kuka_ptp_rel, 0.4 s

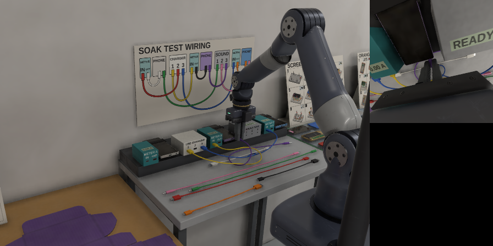R joints 7 43 81 0 56 -6, 546 -58 67, -1 0 -100, -1 -100 0, 8. Torso joints 524. Base. Camera -379 798 591, 78 -51 -35, -54 -84 1

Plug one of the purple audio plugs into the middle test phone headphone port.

PTP_REL {A1 -0.02, A2 -0.18, A3 0.40, A4 -0.06, A5 -0.57, A6 0.01}
GRIP(22.7)
